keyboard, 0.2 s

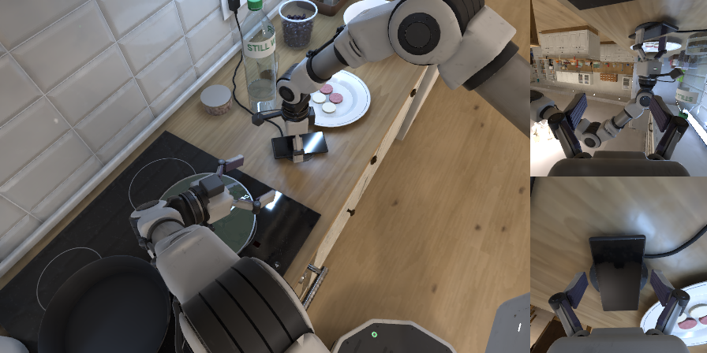R 43 712 547, 1 100 0, -13 0 99, 96. L -45 556 351, 77 26 58, -60 0 80, 96. Camera 729, -5 85 53, 100 5 0

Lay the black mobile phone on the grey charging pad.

R> d2 r15 s1
